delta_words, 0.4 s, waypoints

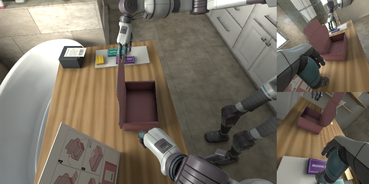R -82 661 764, -1 100 -1, -32 -2 -95, 65, tips 21 16 153, 30 101 154, 6 102 154. L 44 579 182, -9 99 11, 60 14 -79, 42, tips 21 -27 153, 30 -89 154, 6 -89 155. Base. Camera 723, -2 81 59, 100 2 0

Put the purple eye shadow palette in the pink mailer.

R right 10 down 10 ccw 18 open 1t500499500i500501500m500500500 L near 1t500500500i500501500m500500500 B500500500
